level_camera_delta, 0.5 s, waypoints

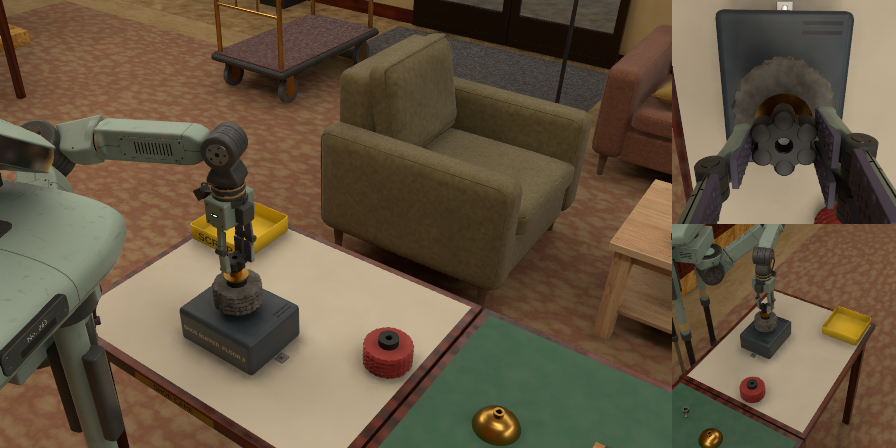R -194 837 1143, 0 100 0, 58 0 81, 43. Base. Camera 1047, 0 55 83, 100 -1 0

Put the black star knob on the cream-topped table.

R500500500500500500513 B499500500
